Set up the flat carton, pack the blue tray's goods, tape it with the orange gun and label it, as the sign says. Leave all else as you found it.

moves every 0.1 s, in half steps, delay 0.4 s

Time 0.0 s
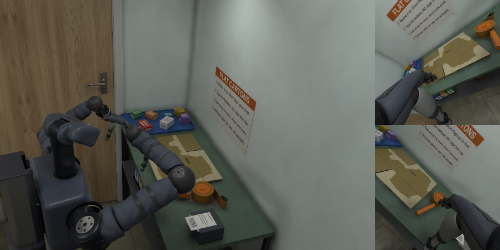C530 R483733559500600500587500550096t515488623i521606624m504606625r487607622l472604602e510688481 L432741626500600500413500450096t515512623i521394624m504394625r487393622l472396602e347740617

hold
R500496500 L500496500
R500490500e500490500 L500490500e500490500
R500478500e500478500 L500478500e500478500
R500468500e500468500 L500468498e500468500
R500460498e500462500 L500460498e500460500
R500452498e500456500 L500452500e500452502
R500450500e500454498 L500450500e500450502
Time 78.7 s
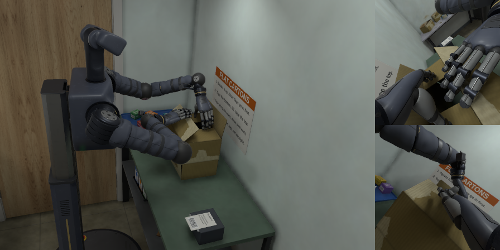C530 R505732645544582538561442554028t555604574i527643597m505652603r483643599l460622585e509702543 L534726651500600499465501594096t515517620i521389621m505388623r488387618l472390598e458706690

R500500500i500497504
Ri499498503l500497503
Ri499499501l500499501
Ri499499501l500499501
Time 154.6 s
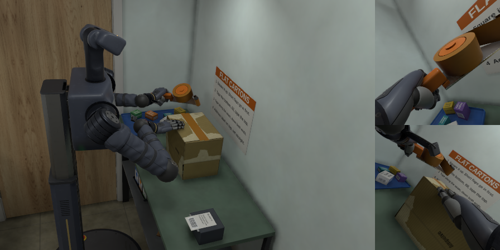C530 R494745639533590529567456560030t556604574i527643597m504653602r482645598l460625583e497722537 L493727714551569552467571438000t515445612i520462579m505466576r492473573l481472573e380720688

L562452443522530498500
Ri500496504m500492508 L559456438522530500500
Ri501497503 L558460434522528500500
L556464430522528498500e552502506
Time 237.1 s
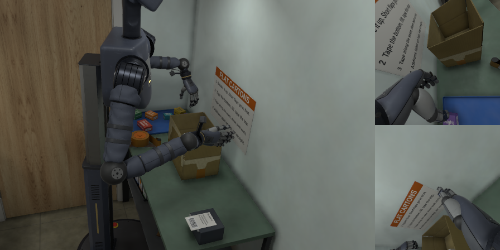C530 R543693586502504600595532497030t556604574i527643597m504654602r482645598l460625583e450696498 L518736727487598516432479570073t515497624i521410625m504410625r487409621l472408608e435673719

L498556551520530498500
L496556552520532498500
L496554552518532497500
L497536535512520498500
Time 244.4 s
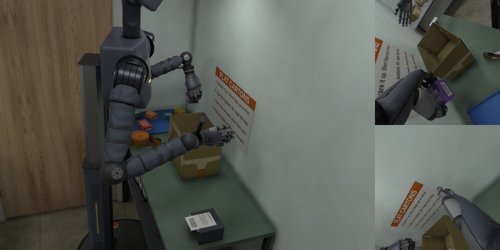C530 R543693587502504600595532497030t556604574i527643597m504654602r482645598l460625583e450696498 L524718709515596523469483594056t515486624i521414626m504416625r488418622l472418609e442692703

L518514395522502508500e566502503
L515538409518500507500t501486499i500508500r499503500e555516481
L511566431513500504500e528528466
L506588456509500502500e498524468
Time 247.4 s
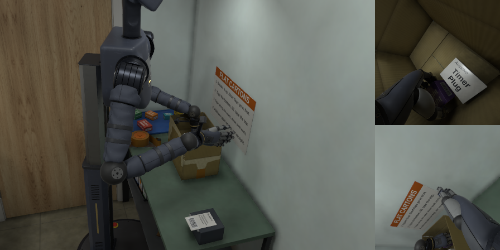C530 R543693586502504600595532497030t556604574i527643597m504654602r482645598l460625583e450696498 L534778671507588547473456586064t515490624i521411626m504412625r487415622l472413609e455700691

hold
L500498500
L500484500
L500458500
L497434496e489494514
L494420491e488492512
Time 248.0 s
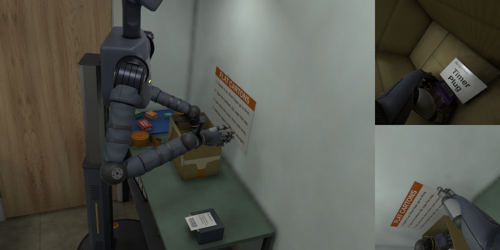C530 R543693586502504600595532497030t556604574i527643597m504654602r482645598l460625583e450696498 L534778671507588547473456586072t515497624i521410626m504410625r488409622l472407608e455700691

L493410483e492492514
L490402478
L490400480
L493396487
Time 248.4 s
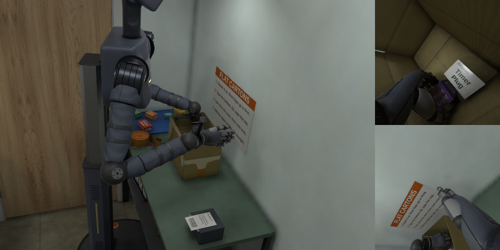C530 R543693586502504600595532497030t556604574i527643597m504654602r482645598l460625583e450696498 L534770671507588547473456586072t515497624i521410626m504410625r488409622l472407608e454699693

L497394496e521492514
L498394502e525492513
L493400518496498499500e514486522
L483410540489494498500
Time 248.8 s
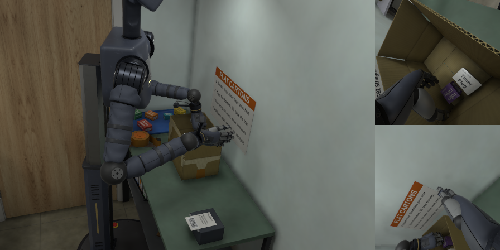C530 R543693586502504600595532497030t556604574i527643597m504654602r482645598l460625583e450696498 L531749666507588547473457586072t515497624i521410626m504410625r488409622l472407608e452697696

L472434565481490498500
L462462585476486494500e418468528
L456486598474484493500e400474509
L454500601474484493500e403480492
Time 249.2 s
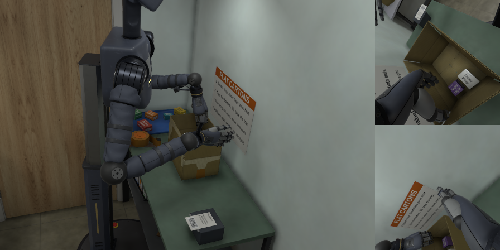C530 R543693586502504600595532497030t556604574i527643597m504654602r482645598l460625583e450696498 L531726667508589546472458586072t515497624i521410626m504410625r488409622l472407608e456695700

L452510599476484494500e415484482
L449516595479484496500e428488477
L444522590485484497500
L437528586489486498500
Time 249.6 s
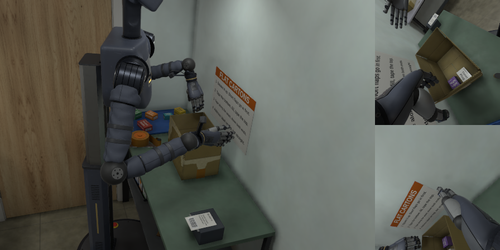C530 R543693587502504600595532497030t556604574i527643597m504654602r482645598l460625583e450696498 L523717683508595531463474589072t515497624i521410626m504410625r488409622l472407608e441689706

L432532579494488499500
L428536571498490500500
L427540563502490502500
L426544559507490505500
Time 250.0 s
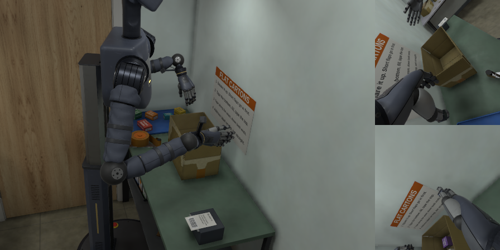C530 R543693586502504600595532497030t556604574i527643597m504654602r482645598l460625583e450696498 L512720703509598517452490587072t515497624i521410626m504410625r488409622l472407608e425686701

L425546555509490504500
L423546554509492504500
L423548554509492504500
L423548554509492506500
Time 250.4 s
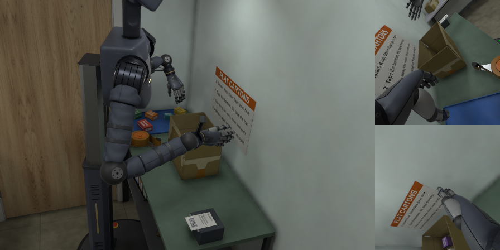C530 R543693586502504600595532497030t556604574i527643597m504654602r482645598l460625583e450696498 L497728719509599514445493583072t515497624i521410626m504410625r488409622l472407608e414683696

L422546552509492506500
L422546552509492504500
L424548551509492504500
L422548552509492504500
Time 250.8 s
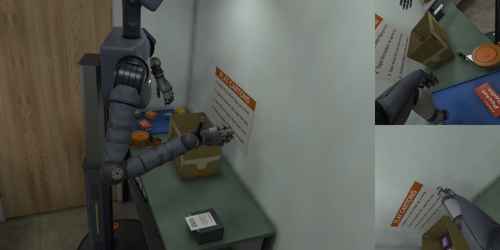C530 R543693586502504600595532497030t556604574i527643597m504654602r482645598l460625583e450696498 L480738731505598521440486579072t515497624i521410626m504410625r488409622l472407608e408681692

L423546554509492504500
L423546554509492504500
L425546553511492504500
L424546551511492504500
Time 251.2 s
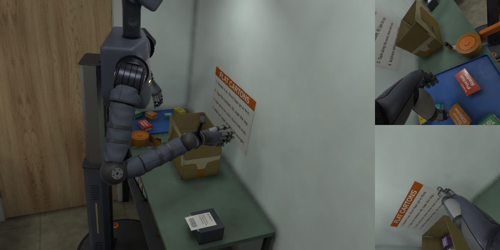C530 R543693586502504600595532497030t556604574i527643597m504654602r482645598l460625583e450696498 L463748743500596527436479574072t515497624i521410626m504410625r488409622l472407608e405680690

L441536540507494505500
L473516519
hold
hold
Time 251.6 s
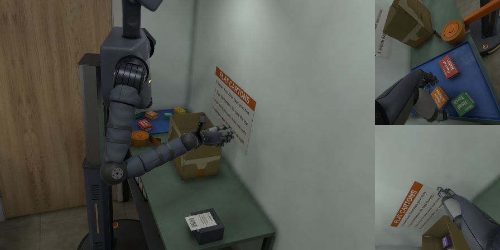C530 R543693586502504600595532497030t556604574i527643597m504654602r482645598l460625583e450696498 L446758755495594533432473568072t515497624i521410626m504410625r488409622l472407608e405679691

L500500498
hold
hold
L500522500t500499500i500501500m500501500r500501500l500501500
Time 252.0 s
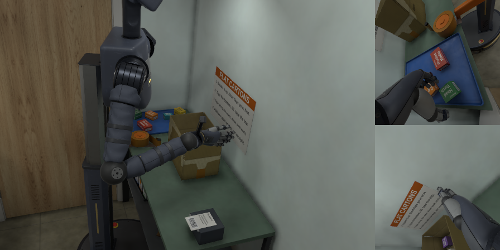C530 R543693587502504600595532497030t556604574i527643597m504654602r482645598l460625583e450696498 L438763760493593536431470566072t515497624i521410626m504410625r488409622l472407608e407680693

L500546500
L502556502
L502554502
L500552500
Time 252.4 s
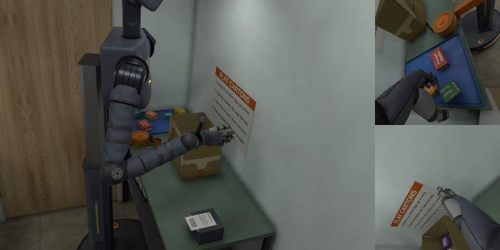C530 R543693586502504600595532497030t556604574i527643597m504654602r482645598l460625583e450696498 L438763760492593536431469566072t515497624i521410626m504410625r488409622l472407608e407680693

L500548498
L500528500
hold
L500500500
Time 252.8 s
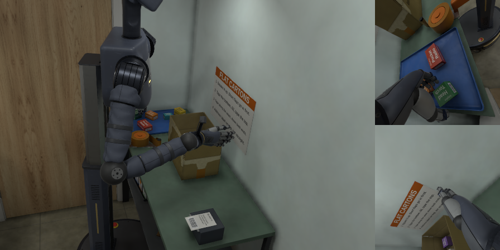C530 R543693586502504600595532497030t556604574i527643597m504654602r482645598l460625583e450696498 L438774760492593536431469565070t515496624i521411626m504410625r488410622l472409608e414684695

hold
Lt500495500i500502500m500504500r500503500l500508501
Lt500494500i500503500m500505500r500504500l500509501
Lt500494500m500505500r500504500
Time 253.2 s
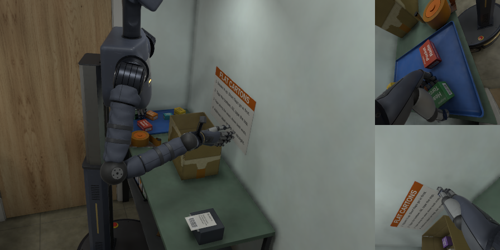C530 R543693586502504600595532497030t556604574i527643597m504654602r482645598l460625583e450696498 L438780760492593536431469565070t515496624i521411626m504411625r488410622l472409608e418686697

Lt500495500i500503500m500505500r500504500l500506500
Lt500495500i500503500m500505500r500505500l500505500
Lt500496500i500504500m500505500l500506500
Lt500496500m500505500r500505500l500506500
Lt500496500i500504500m500505500r500505500l500506500
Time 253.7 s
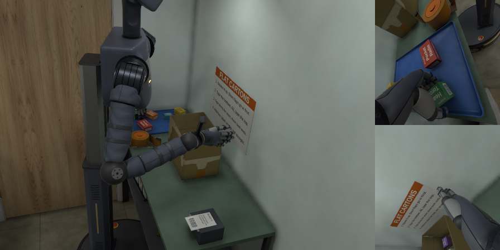C530 R543693586502504600595532497030t556604574i527643597m504654602r482645598l460625583e450696498 L438780760492593536431469566061t515490624i521413626m504415625r488414622l472417609e418686697

Lt500496500i500504500m500505500r500505500l500506500
Lt500501500i501504500m500500499r500505500l501506500
Li501505500m500499500r500506500l501505500
Li500505500r500506500l500505500
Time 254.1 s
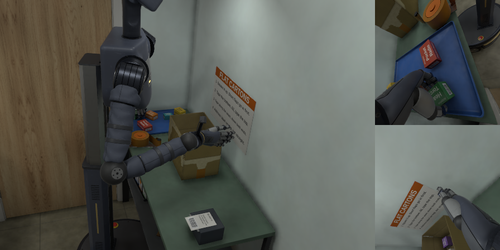C530 R543693586502504600595532497030t556604574i527643597m504654602r482645598l460625583e450696498 L438780760492593536431469566051t515486624i520417626m504421625r488420622l472425609e418686697

Lt500494500i500502500m500502500r500502500l500494500
Lt500486499i500502499m500504499
L500498500t501481498i500504499m500505499r500499499
L500486500t500484498i500506499r500502499
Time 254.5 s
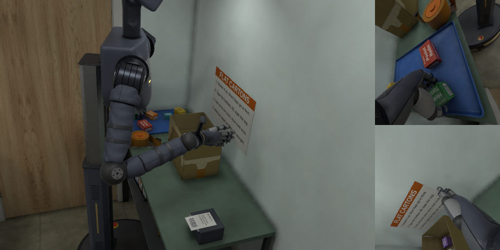C530 R543693586502504600595532497030t556604574i527643597m504654602r482645598l460625583e450696498 L438780760492593536431469566051t516487624i521422626m504422625r488426622l473432609e418686697

L500474500i500509499m500506499r500504499l500501500
L498458500r500503499
L500446500
L500436500
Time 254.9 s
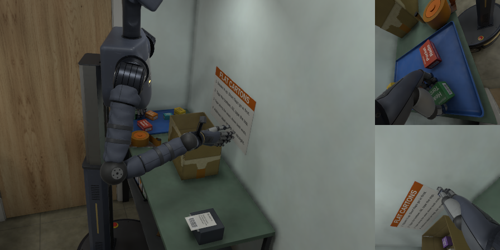C530 R543693586502504600595532497030t556604574i527643597m504654602r482645598l460625583e450696498 L438780760492593536431469566046t516483624i521421625m504423625r488425622l473426609e418686697

L500434498
L500456500
hold
L500500500
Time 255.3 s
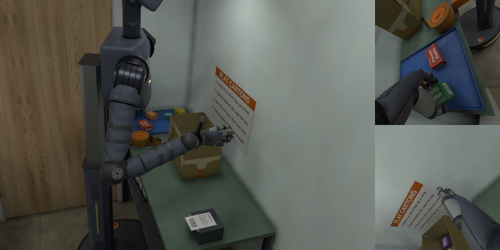C530 R543693587502504600595532497030t556604574i527643597m504654602r482645598l460625583e450696498 L438770760492593536431469566046t516483624i521421625m504423625r487426621l472427609e412683695

hold
L506496497
L532478477496502499500
L561458456491506496500e488502482
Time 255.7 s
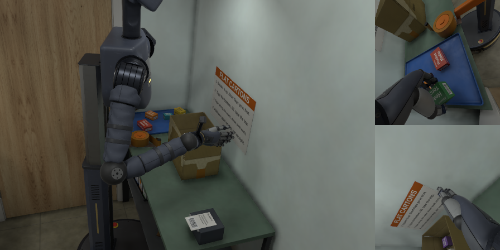C530 R543693586502504600595532497030t556604574i527643597m504654602r482645598l460625583e450696498 L438763760492593536431469565046t516483624i521421625m504423625r487426621l472427609e407680693

L577448446491508494500
L579448446491508494500
L577450446489508494500
L577450446489508494500
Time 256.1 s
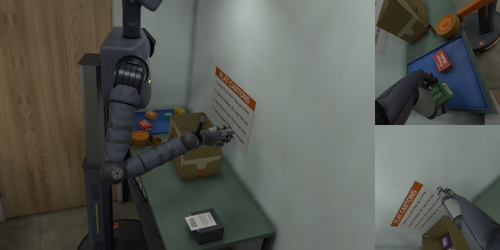C530 R542693587502504600595532497030t556604574i527643597m504654602r482645598l460625583e450696498 L443760757494594534432471567046t516483624i521421625m504423625r487426621l472427609e406679692

L577450446489508494500
L577448446489508494500t499486498i499509499
L579448446489508494500
L579450446489508494500
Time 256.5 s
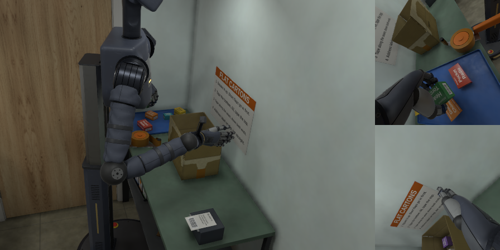C530 R543693586502504600595532497030t556604574i527643597m504654602r482645598l460625583e450696498 L460749745500596527435479573046t516483624i521421625m504423625r487426621l472427609e404680689

L578450448489508494500
L578450448489510494500
L577450446489508494500
L576452442489508496500
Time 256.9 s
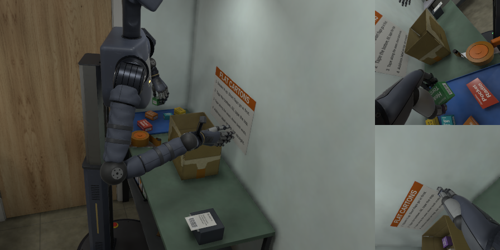C530 R543693586502504600595532497030t556604574i527643597m504654602r482645598l460625583e450696498 L477738733505598519439488578046t516483624i521422625m504423625r487426621l472427609e406680691

L575454436493510495500
L572458431497510496500
L569464423500510498500e542516514
L564470418502510500500e545518512
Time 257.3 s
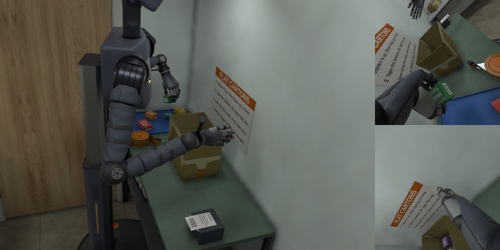C530 R543693587502504600595532497030t556604574i527643597m504654602r482645598l460625583e450696498 L494727721509599511443497582046t516483624i520422625m504423625r487426621l472427609e412682696

L560474413506512499500
L555480408510512500500
L550486403513512502500
L546490399515512503500
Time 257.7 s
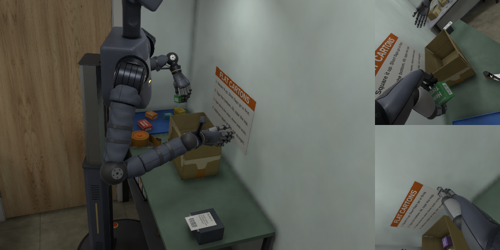C530 R543693586502504600595532497030t556604574i527643597m504654602r482645598l460625583e450696498 L509718705512599508450498586046t516483624i520422625m504423625r487426621l472427609e421685700

L543492398517512503500e581518509
L543494398517512503500e593524498
L543502396517512503500e601528484
L542514400517512503500e600530468
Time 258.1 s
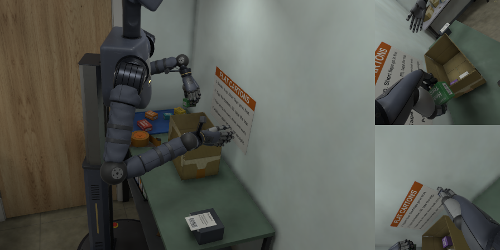C530 R543693586502504600595532497030t556604574i527643597m504654602r482645598l460625583e450696498 L521715685511598516458490590046t516483624i520422625m504423625r487426621l472427609e432687704

L534540412515510503500t498486498r501501500e573532457
L525566430511508502500e540528455
L514590457506506501500e501522465
L504602481e475516476
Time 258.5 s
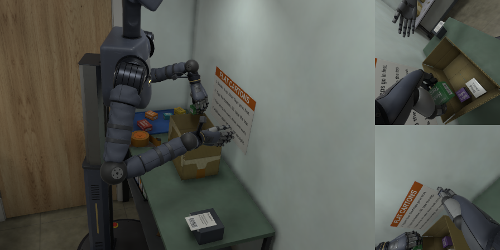C530 R543693586502504600595532497030t556604574i527643597m504654602r482645598l460625583e450696498 L530715664510595529466476591046t516483624i520422625m504423625r487426621l472427609e452691705

L499610496e466512484
L500612502t501486498i500508499r500502500e471510485
L505610505e480510481
L509608504
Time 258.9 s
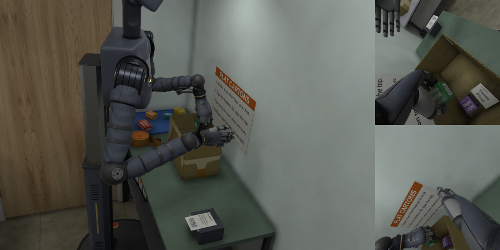C530 R543693586502504600595532497030t556604574i527643597m504654602r482645598l460625583e450696498 L536730651510593536471468590046t514483624i520422625m504423625r488425622l472427609e463697696

L511602504
L511592506
L509574502
L504558501
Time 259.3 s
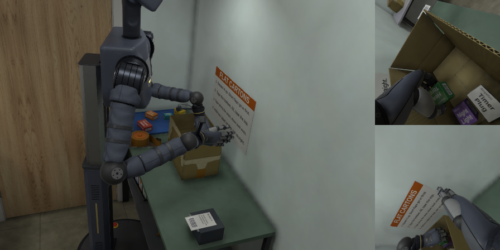C530 R543693587502504600595532497030t556604574i527643597m504654602r482645598l460625583e450696498 L537754652510593535471469591046t515483624i521422625m504423625r488425622l472427609e458700692

L500548500
L498542500
L500526500
L500508500
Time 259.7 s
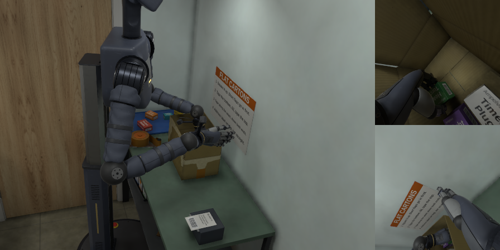C530 R543693586502504600595532497030t556604574i527643597m504654602r482645598l460625583e450696498 L539772652510593535471469591046t515483624i521422625m504423625r488425622l472427609e459702688

Lt502485498
hold
hold
hold
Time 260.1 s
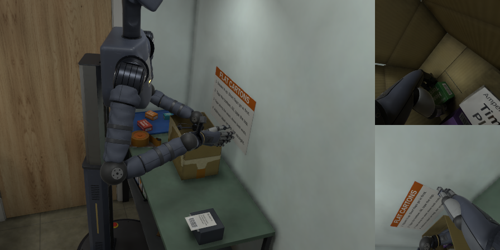C530 R543693586502504600595532497030t556604574i527643597m504654602r482645598l460625583e450696498 L539780652511593535471469591046t515483624i521422625m504423625r488425622l472427609e460703685

Lt500493499i500504499m500503499r500501500
Lt499500500i500501500m500500501r500499500
Lt500502500i500499500m500498500r500498500l500498500
Lt500502500i500497500m500497500r500497500l500497500
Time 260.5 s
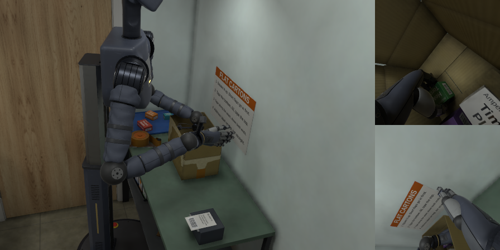C530 R543693586502504600595532497030t556604574i527643597m504654602r482645598l460625583e450696498 L539779652511593535471469591046t516483625i521422625m504423625r488426622l472427609e460703685

Lt500503500i500496500m500496499r500496500l500495500
Lt500505500i500495500m500495500r500492500l501493500
Li500498500l500491500
Ll500493500
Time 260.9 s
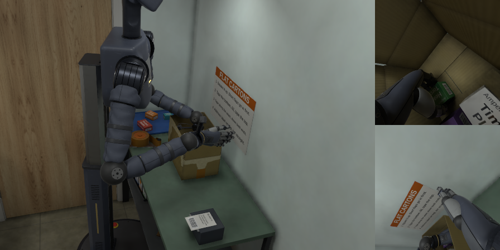C530 R543693586502504600595532497030t556604574i527643597m504654602r482645598l460625583e450696498 L539779652511593535471469591049t516485625i521421625m504422626r488424622l472426609e460703685

Lt499501500
Ll500498500
hold
L500498500
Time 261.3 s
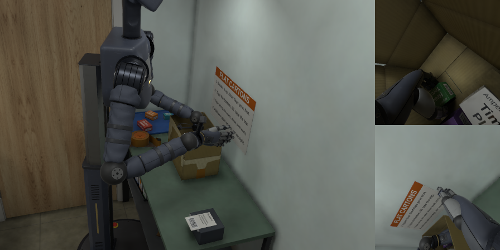C530 R543693586502504600595532497030t556604574i527643597m504654602r482645598l460625583e450696498 L539779652511593535471469591058t516490625i521416625m504417625r488417622l473417609e460703685

L500484500
L500458500e491496508
L498434500e489494514
L492418500e488492521
L487406496e490490524
L487398494e494488524
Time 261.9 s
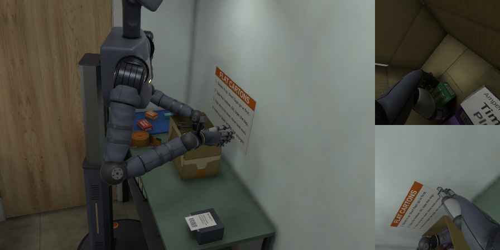C530 R543693586502504600595532497030t556604574i527643597m504654602r482645598l460625583e450696498 L539777652511593535471469591059t515490625i521416625m504417626r488416622l472414609e460703686

L487396496e500488520
L491394498
L496394499
L498394502
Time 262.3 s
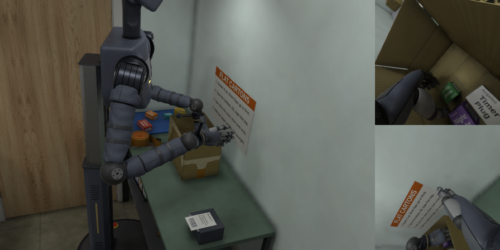C530 R543693586502504600595532497030t556604574i527643597m504654602r482645598l460625583e450696498 L537758652511593535471469591059t515490625i521416625m504417626r488416622l472414609e457701690

L493398518496500501500
L483408540491500498500e495478536
L474432566487500496500e458470547
L464460587483500495500e424460551
